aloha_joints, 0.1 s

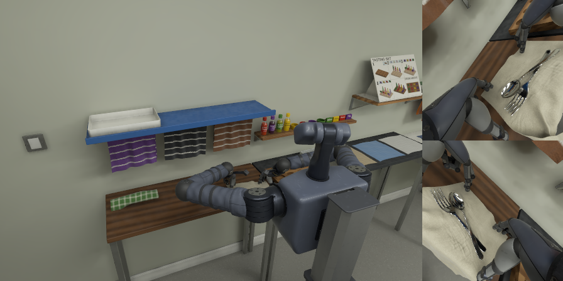R joints 81 39 -101 113 42 -66 78, 515 -92 867, -5 1 -100, 98 18 -4, 96, tips 15 -11 123, 21 104 125, 4 105 125, -13 106 121, -27 101 104. L joints 76 42 -91 102 59 -53 39, 557 110 872, -7 0 -100, -86 50 6, 96, tips 15 11 123, 24 -105 125, 7 -105 126, -10 -40 66, -22 -39 59. Torso joints 683. Base. Camera -568 616 1816, 84 -29 -45, -32 -95 -1
[1.323, 0.739, -1.590, 1.779, 1.022, -0.918, 0.676, 1.00, 0.015, 0.011, 0.123, 0.024, -0.105, 0.125, 0.007, -0.105, 0.126, -0.010, -0.040, 0.066, -0.022, -0.039, 0.059, 1.406, 0.680, -1.755, 1.978, 0.741, -1.149, 1.355, 1.00, 0.015, -0.011, 0.123, 0.021, 0.104, 0.125, 0.004, 0.105, 0.125, -0.013, 0.106, 0.121, -0.027, 0.101, 0.104, 0.683, 0.000, 0.000, 0.000]

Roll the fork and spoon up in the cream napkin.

[1.307, 0.734, -1.593, 1.767, 1.007, -0.905, 0.677, 1.00, 0.015, 0.011, 0.124, 0.024, -0.104, 0.125, 0.007, -0.105, 0.126, -0.011, -0.040, 0.066, -0.021, -0.039, 0.059, 1.405, 0.679, -1.756, 1.970, 0.750, -1.145, 1.349, 1.00, 0.015, -0.011, 0.123, 0.021, 0.105, 0.125, 0.004, 0.105, 0.125, -0.013, 0.106, 0.121, -0.028, 0.104, 0.102, 0.683, 0.000, 0.000, 0.000]
